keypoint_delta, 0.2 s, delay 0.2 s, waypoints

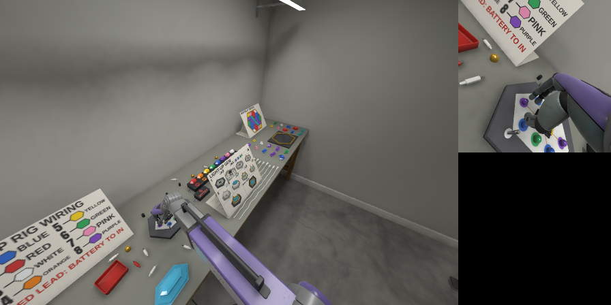R -360 772 465, 0 100 0, -93 0 36, 27, tips 15 26 122, 24 69 123, 6 69 123, -8 31 78, -18 32 70. Base. Camera 1703, 0 57 82, 100 0 0

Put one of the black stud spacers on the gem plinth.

R465487505505500500497500504i500500500m500499500r500500499l500501500 B500500500
